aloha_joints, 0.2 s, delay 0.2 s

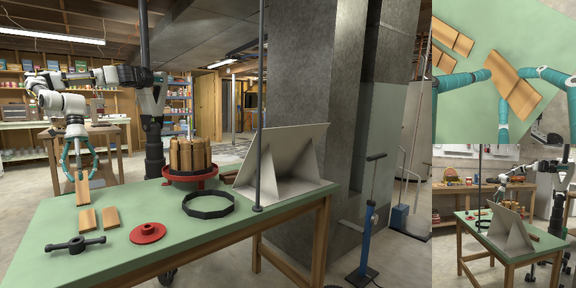R joints 100 127 -116 112 -110 55 21, 243 -624 85, 30 -18 -94, -81 47 -35, 45, tips 0 -27 200, 26 14 200, -26 14 200. Torso joints 386. Base. Camera 1052 -1045 342, -47 86 -18, 88 48 -1
[1.743, 2.224, -2.019, 1.949, -1.919, 0.968, 0.358, 0.26, 0.000, -0.027, 0.200, 0.026, 0.014, 0.200, -0.026, 0.014, 0.200, 0.386, 0.000, 0.000, 0.000]

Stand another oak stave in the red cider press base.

[1.729, 1.928, -1.932, 1.653, -1.687, 1.211, 0.279, 0.17, 0.000, -0.028, 0.200, 0.020, 0.014, 0.199, -0.020, 0.014, 0.199, 0.387, 0.000, 0.000, 0.000]
